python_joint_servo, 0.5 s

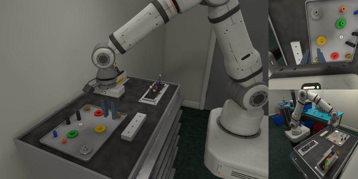R joints -30 24 101 0 55 -59, 515 256 72, 0 -1 -100, 100 -3 0, 25. Torso joints 517. Base. Camera 207 726 457, 36 -81 -46, -92 -40 -2
arm.servo_j([-0.516, 0.423, 1.759, -0.007, 0.965, -1.024])
arm.gripper.move(0.025)
torso.move(0.517)
base.move(0.000, 0.000, 0.000)

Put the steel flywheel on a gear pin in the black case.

arm.servo_j([-0.659, 0.634, 1.476, -0.001, 1.033, -0.885])
